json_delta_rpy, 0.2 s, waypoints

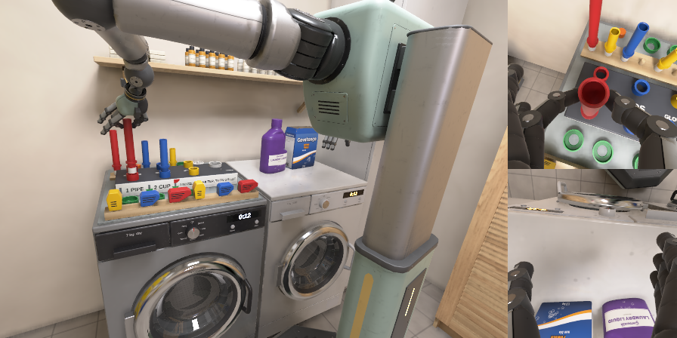R 325 -350 211, 0 -1 -100, 0 100 -1, 126, tips 0 -75 145, 23 74 147, 0 74 147, -23 74 147. L 640 456 275, 70 6 -71, 9 -100 0, 20, tips 0 20 144, 23 -77 145, 0 -18 146, -23 -78 146. Base. Camera -304 613 409, 75 -58 -30, -59 -80 6

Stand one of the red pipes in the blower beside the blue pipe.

{"right": {"position": {"x": 0.0, "y": -0.1, "z": -0.1}, "rotation": {"roll": 0.4, "pitch": -0.1, "yaw": 0.0}}, "left": {"position": {"x": 0.0, "y": 0.0, "z": -10.0}, "rotation": {"roll": -0.1, "pitch": -0.4, "yaw": -0.1}, "grip": 0.04, "thumb": {"thumb_x": 0.0, "thumb_y": -28.3, "thumb_z": -14.1}, "index": {"index_x": 0.0, "index_y": 0.4, "index_z": -0.1}, "middle": {"middle_x": 0.0, "middle_y": 42.1, "middle_z": -26.0}, "ring": {"ring_x": 0.0, "ring_y": 0.1, "ring_z": 0.1}}, "base": {"forward": 0.1, "left": -0.5, "turn_left": 0.0}}
